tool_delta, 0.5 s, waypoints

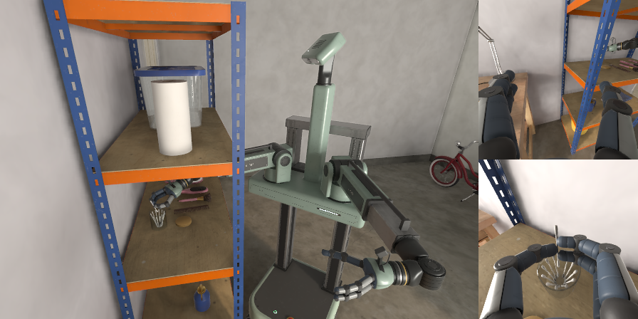R -377 617 960, -66 34 -67, -71 0 70, 0, tips 0 -10 130, 12 6 131, -12 6 131. L 257 551 532, -99 7 10, 10 4 99, 126, tips 0 75 145, 12 -74 147, -12 -74 147. Camera 733, 0 38 92, 100 0 0

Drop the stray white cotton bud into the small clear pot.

R497500501500500500502t500494505i500505505m500505505
